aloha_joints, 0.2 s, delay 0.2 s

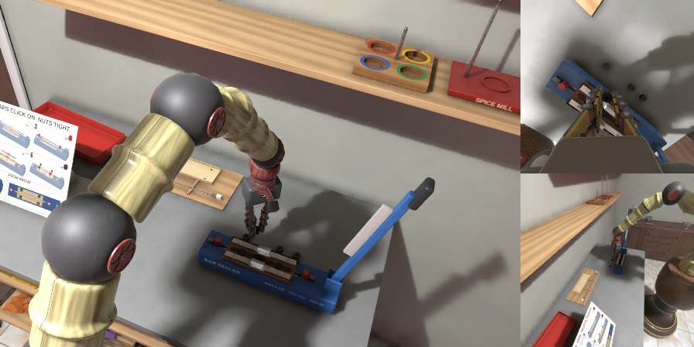R joints 5 27 32 80 0 41 -52, 651 -48 124, 0 0 -100, 73 -68 0, 19. Torso joints 258. Base. Camera -121 -322 1081, 69 25 -68, 42 -90 9
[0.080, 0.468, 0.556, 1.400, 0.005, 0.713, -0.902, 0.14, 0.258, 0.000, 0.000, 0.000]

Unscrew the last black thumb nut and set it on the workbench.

[0.093, 0.595, 0.524, 1.279, 0.007, 0.737, -0.121, 0.07, 0.258, 0.000, 0.000, 0.000]
